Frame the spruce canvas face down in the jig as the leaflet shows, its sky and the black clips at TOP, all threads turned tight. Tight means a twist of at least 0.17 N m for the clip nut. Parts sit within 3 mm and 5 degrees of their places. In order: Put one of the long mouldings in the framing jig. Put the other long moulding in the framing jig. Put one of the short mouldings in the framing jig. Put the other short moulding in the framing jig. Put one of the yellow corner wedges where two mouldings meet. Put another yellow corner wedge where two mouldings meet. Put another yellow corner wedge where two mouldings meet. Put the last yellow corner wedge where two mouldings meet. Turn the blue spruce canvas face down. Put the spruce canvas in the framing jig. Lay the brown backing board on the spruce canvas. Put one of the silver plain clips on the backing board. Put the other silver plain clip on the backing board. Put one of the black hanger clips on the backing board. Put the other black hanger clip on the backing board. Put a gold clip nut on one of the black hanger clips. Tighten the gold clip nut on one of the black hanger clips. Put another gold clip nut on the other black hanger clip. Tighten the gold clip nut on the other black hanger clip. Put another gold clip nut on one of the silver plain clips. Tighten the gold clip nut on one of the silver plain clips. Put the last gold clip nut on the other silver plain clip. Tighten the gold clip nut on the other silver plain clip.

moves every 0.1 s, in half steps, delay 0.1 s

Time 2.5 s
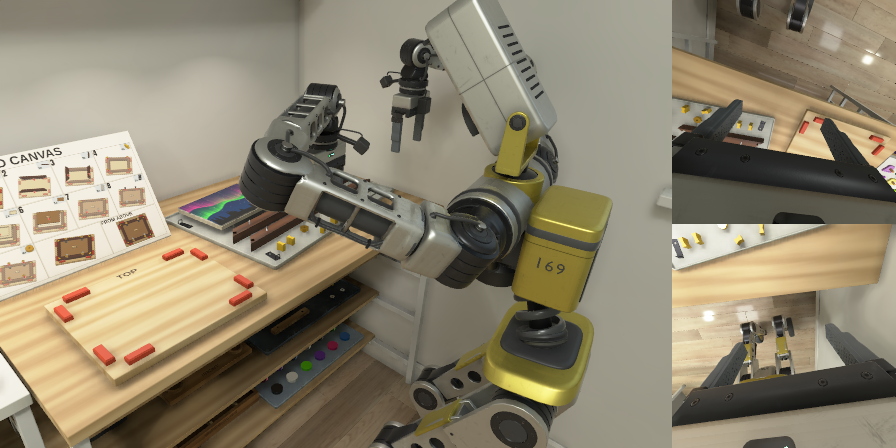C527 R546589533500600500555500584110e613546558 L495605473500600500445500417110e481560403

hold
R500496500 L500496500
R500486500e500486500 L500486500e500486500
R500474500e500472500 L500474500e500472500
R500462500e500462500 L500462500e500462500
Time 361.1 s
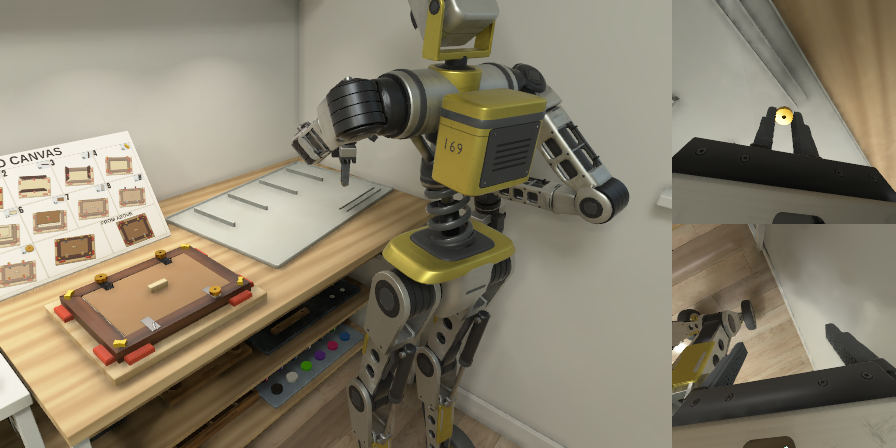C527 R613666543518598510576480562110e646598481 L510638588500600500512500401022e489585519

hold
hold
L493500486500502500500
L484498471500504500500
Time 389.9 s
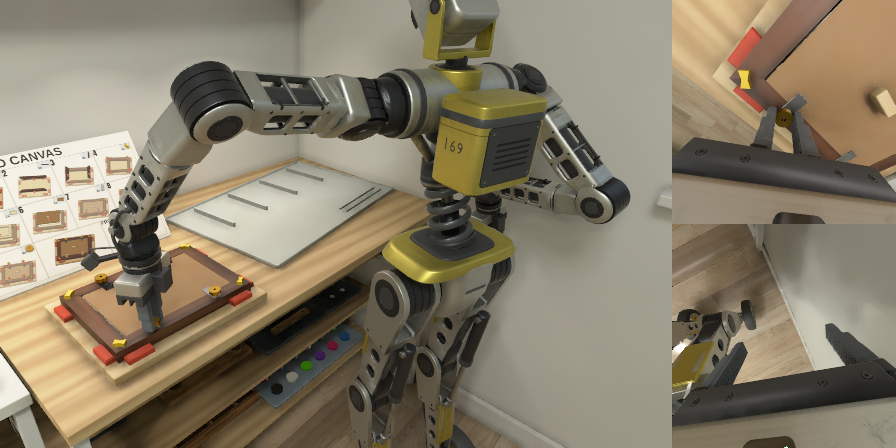C527 R614666543517598510576480562110e646598480 L419646423500600500520500598023e461536403

hold
hold
L500502500500500500510
L500502500500500500509
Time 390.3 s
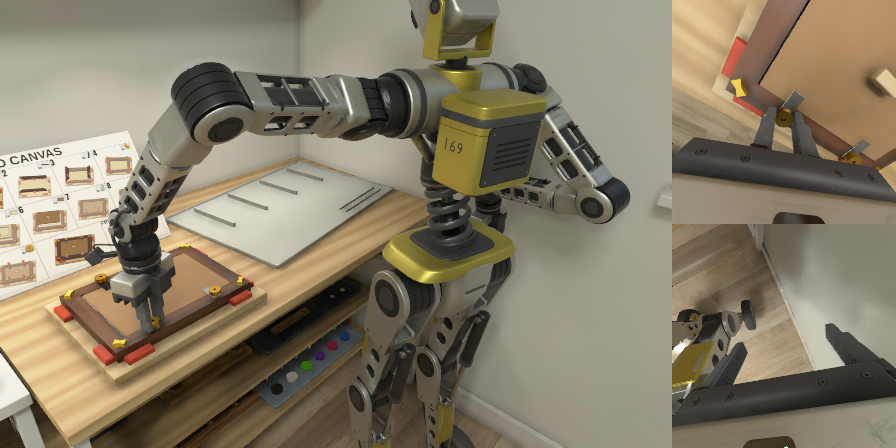C527 R614666543517598510576480562110e646598480 L419646423500600500531500595023e461537403

hold
L500500500
L500498500500492500500
L500500500500452500500
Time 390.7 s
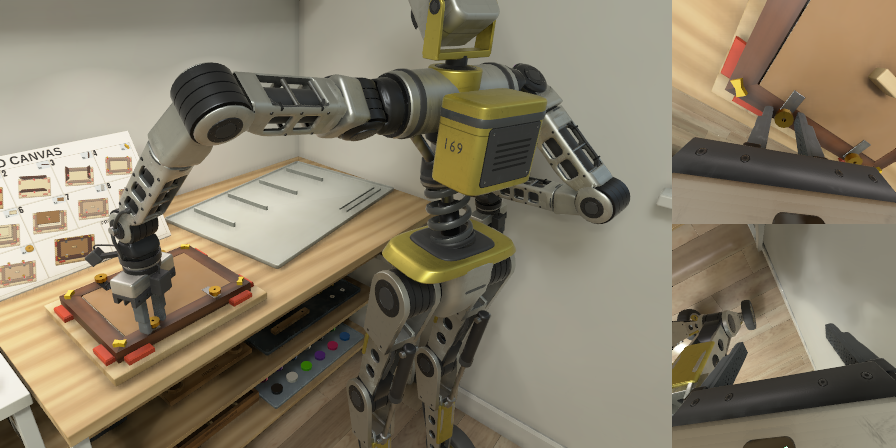C527 R614666543517598510576480562110e646598480 L419647423500600500530500595032e461537403

L500500500500410500500
L500500500500390500500
L500500500500386500500
L500500500500384500500
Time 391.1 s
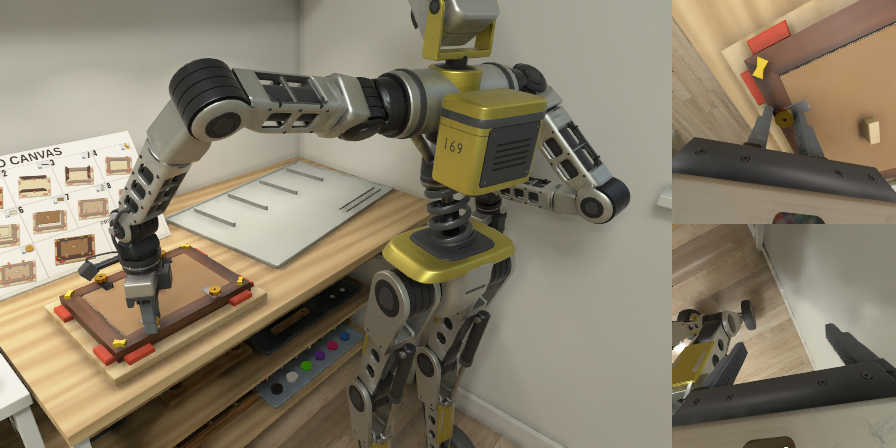C527 R614666543517598510576480562110e646598480 L419646423500600500467500594032e461536404

L500500500500384500500
L502500500500386500500
L500500502500386500500e496498504
L500500500500386498500
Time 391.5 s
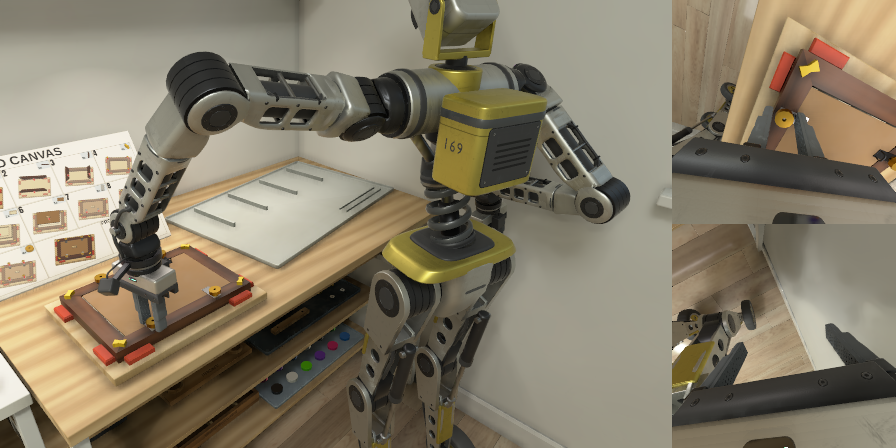C527 R614666543517598510576480562110e646598480 L419646423500600500408499538032e459534406

L500500500500384500500
L500500500500384500500
L502500500500386500500
L500500500500386500500
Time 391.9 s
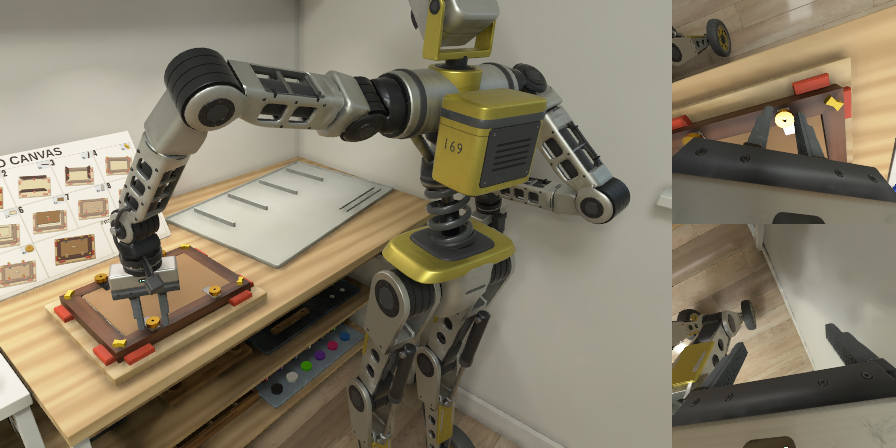C527 R614666543517598510576480562110e646598480 L419646423500600500410500456032e458533407

L502500500500384500500
L500500500500384500500
L500500500500386500500
L500500500500386500500
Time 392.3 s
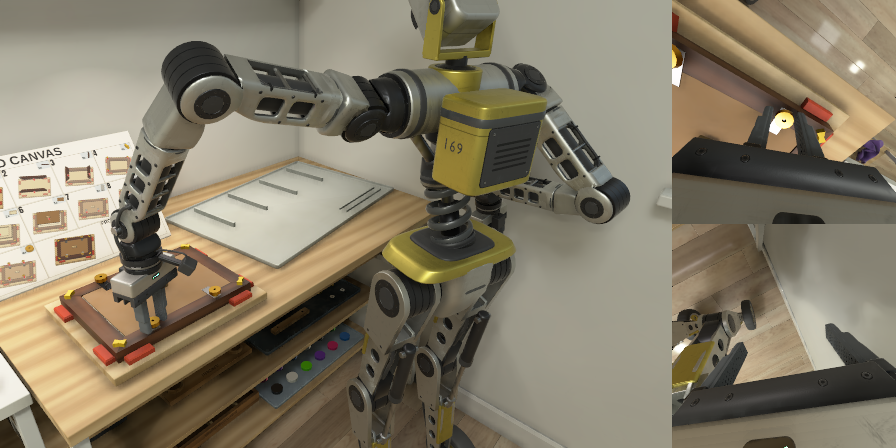C527 R614666543517598510576480562110e646598480 L419646423500600500474500403032e457531409

L500500500502386500500
L500500500502386500500
L500500500500384500500
L500500500500384500500
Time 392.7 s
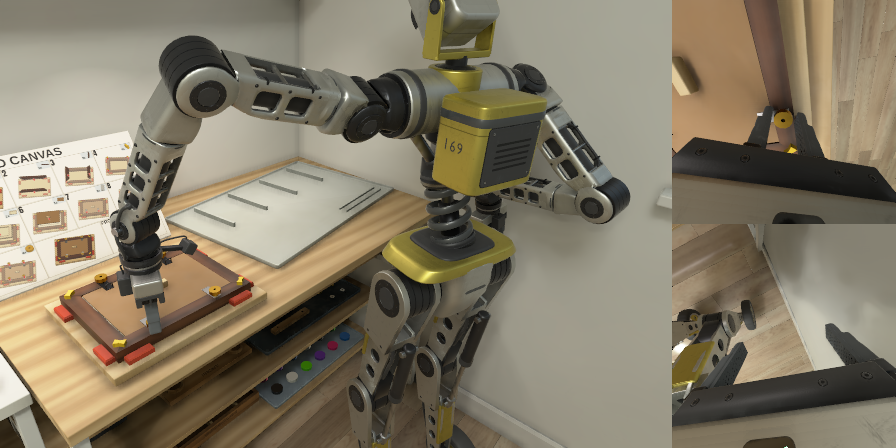C527 R614666543517598510576480562110e646598480 L419647423500600500554500416032e455530412

L500500500500386500500
L500498500500386500500
L500498500500386500500
L500500500500386500500
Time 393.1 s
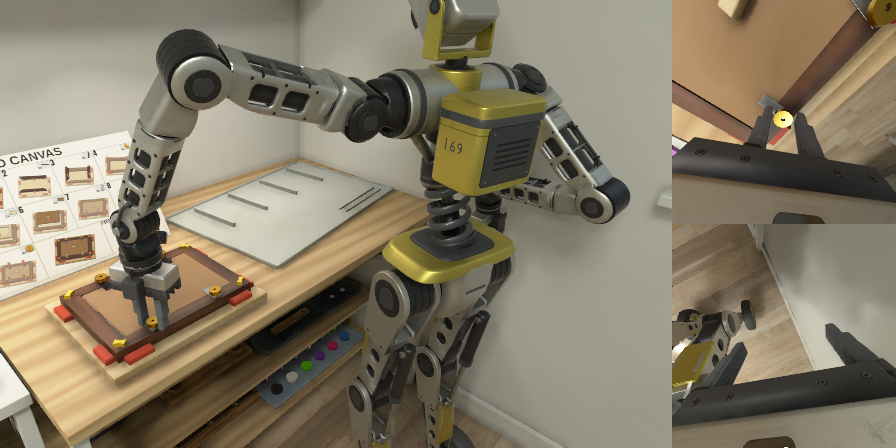C527 R614666543517598510576480562110e646598480 L419646423500600500599500485032e453528415

L500502500500392500469
L500500500500432500500
L500500500500474500500
hold
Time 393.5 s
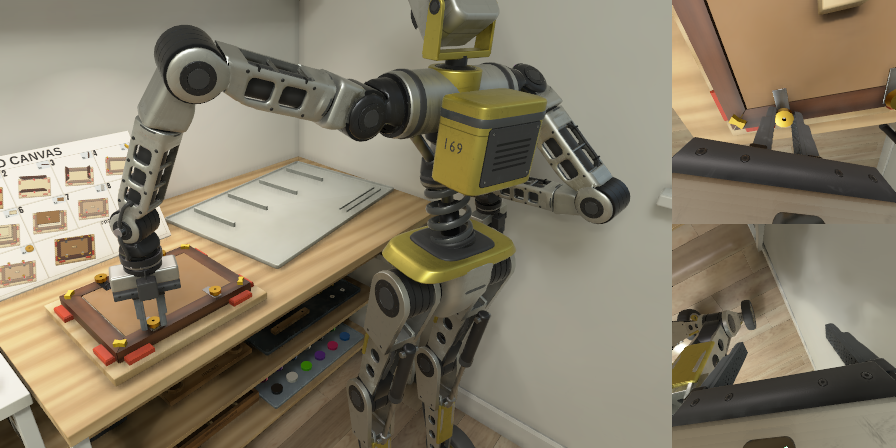C527 R614666543517598510576480562110e646598480 L419646423500600500589500546023e451527418

L500500500500508500500
L500500500500546500500
L500500500500588500500
L500500500500608500500
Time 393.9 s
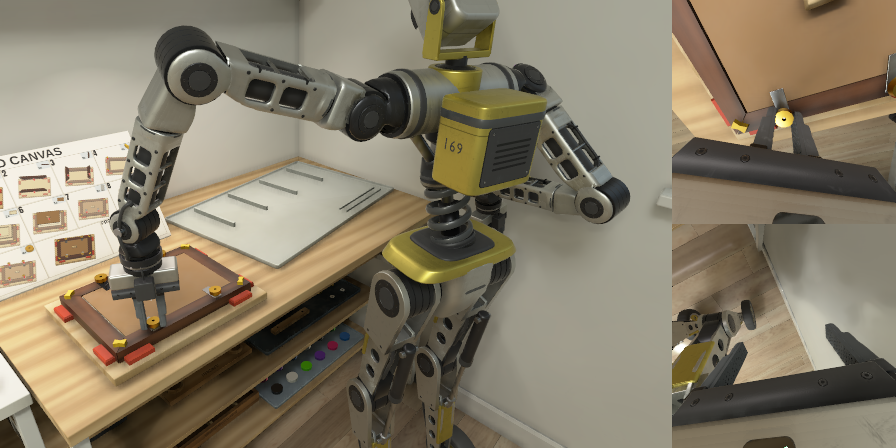C527 R614666543517598510576480562110e646598480 L419646423500600500599500515022e452527417

L502500500500610500500
L502500500500610500500
L502500500500610500500
L502500500500610500500
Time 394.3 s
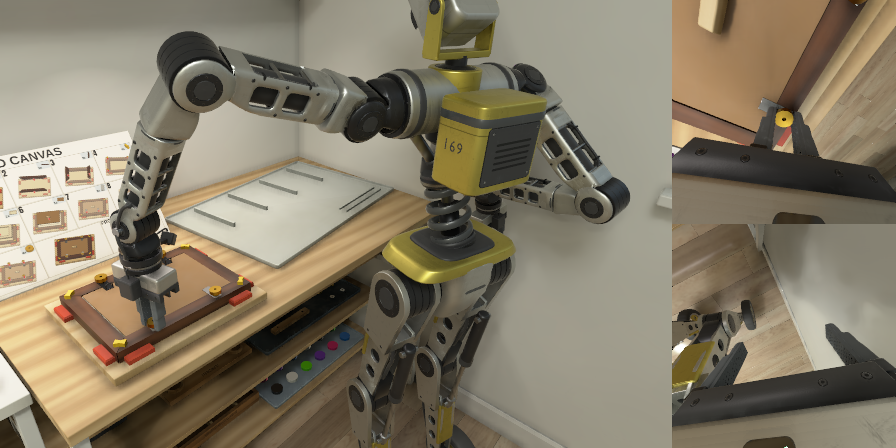C527 R614666543517598510576480562110e646598480 L419647423500600500585500447022e454529414

L502500500500612500500
L502500500500612498500
L502500500500610498500
L502500500500610500500
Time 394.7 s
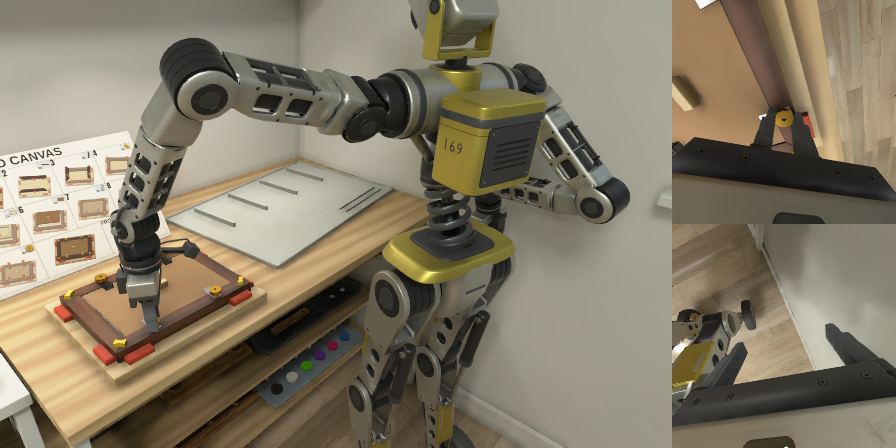C527 R614666543517598510576480562110e646598480 L419647423500600500519500402022e456530411

L502500500500610500500
L502500500500610500500
L502500500500610500500
L502500500500612500500
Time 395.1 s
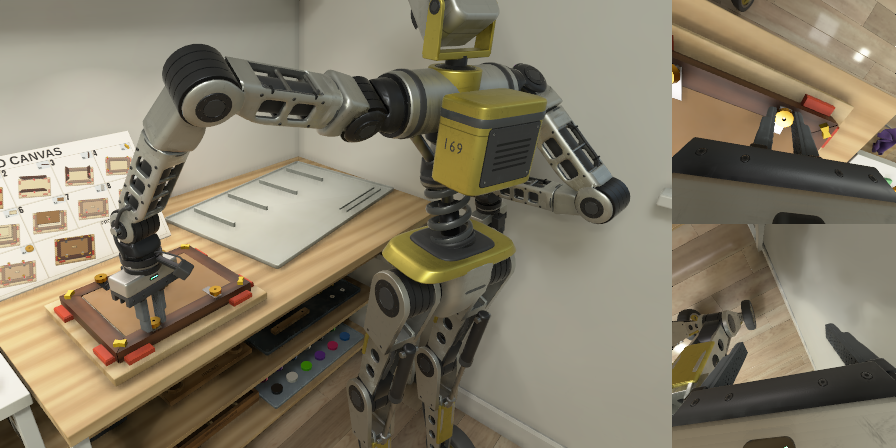C527 R614666543517598510576480562110e646598480 L419647423500600500442500418022e457532408

L502500498500612500500
L502500498500610500500
L502500498500610500500
L500500498498610500500
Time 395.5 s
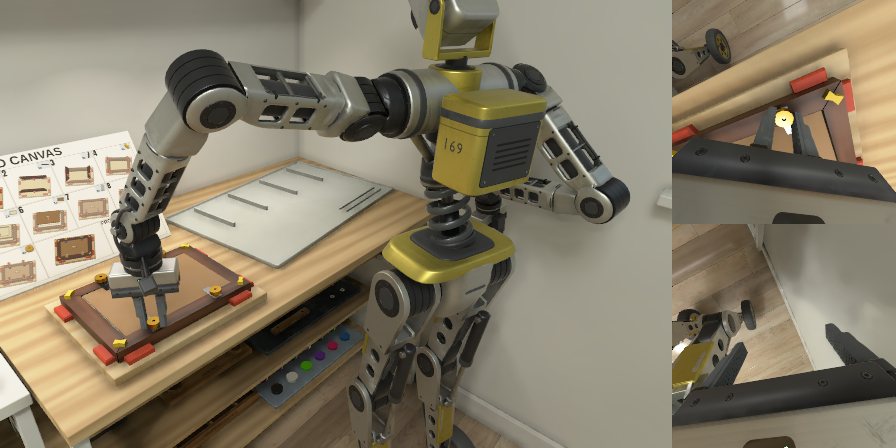C527 R614666543517598510576480562110e646598480 L419647423500600501401500486022e459533406

L500500498498610500500
L500500498500612500500
L500500498500604500500
L500500498500568500500
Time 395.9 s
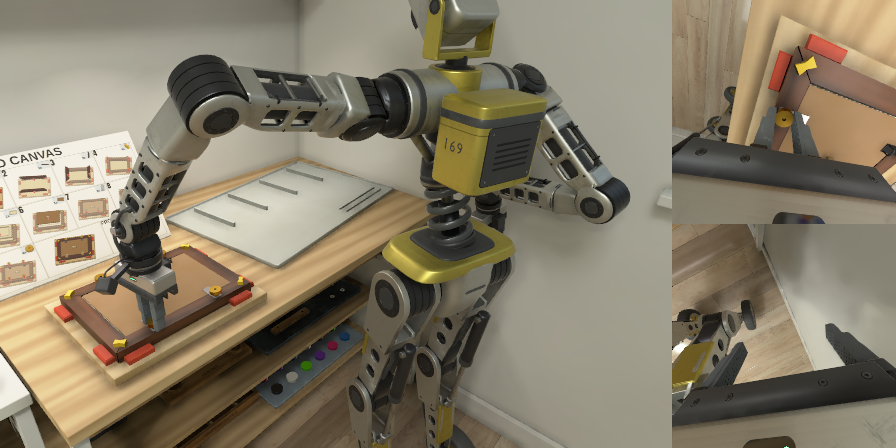C527 R614666543517598510576480562110e646598480 L419647423500600500421500562023e460535405

hold
hold
hold
L500502500500502500510
hold
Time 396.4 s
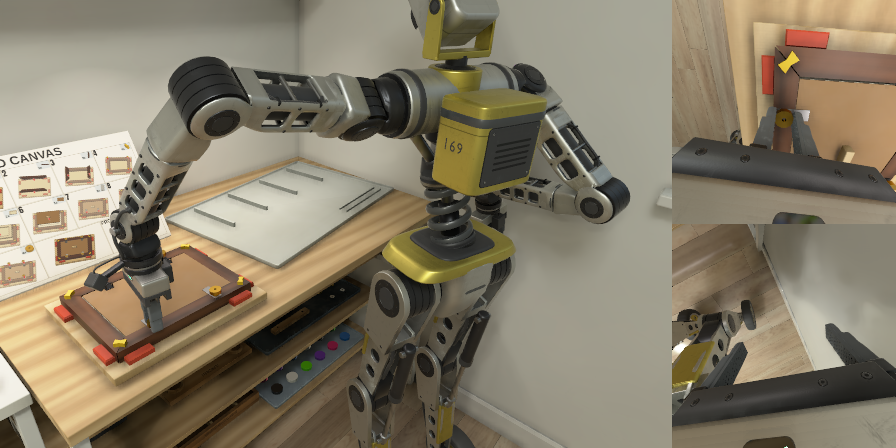C527 R614666543517598510576480562110e646598480 L419647423500600500435500576023e460535404

L500502500
hold
hold
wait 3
L500488500
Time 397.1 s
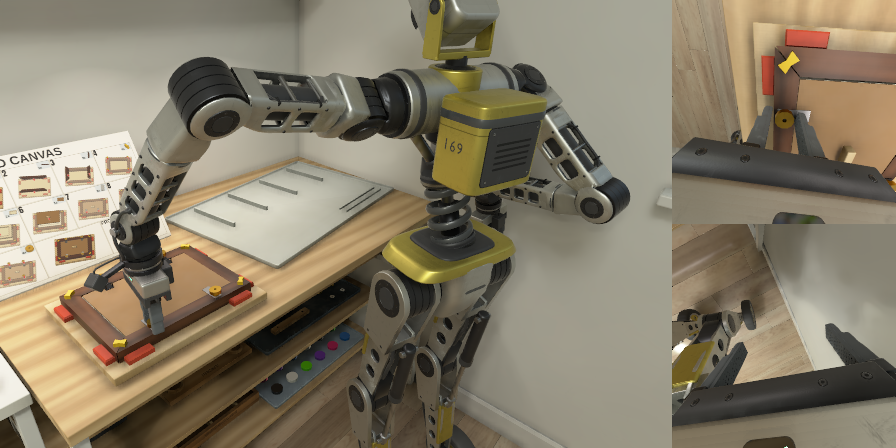C527 R614666543517598510576480562110e646598480 L419647423500600500436500576033e460535404

L500472502
L497452508500494500500
L492440523500484500500
L481452549500464500500
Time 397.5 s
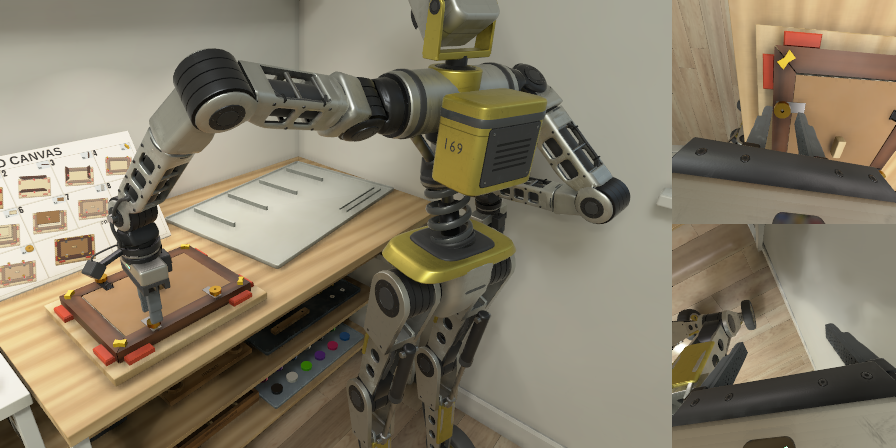C527 R614666543517598510576480562110e646598480 L418638425500600500432499573033e463531403

L469472576500444500540
L461488595500430498540
L457494603500424498540
L455496605500422500540
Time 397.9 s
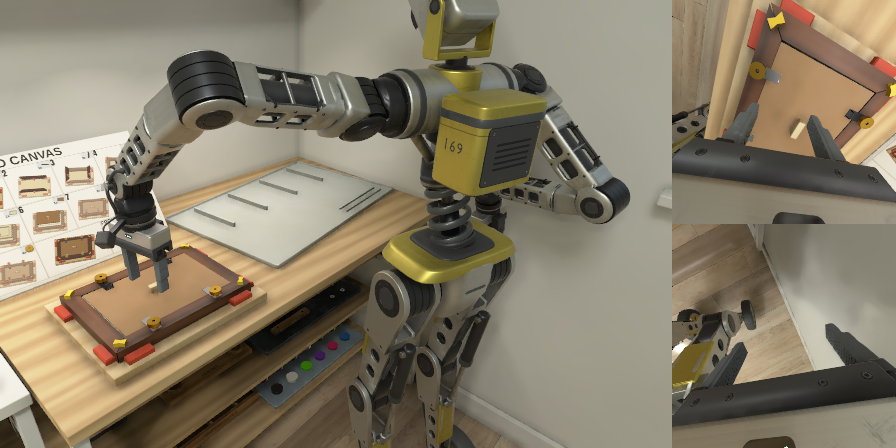C527 R614666543517598510576480562110e646598480 L412634441500600500408500540077e459533406

L456496607500422502533
L456496607500420502500
L458496607500420500500
L459496601500424500500
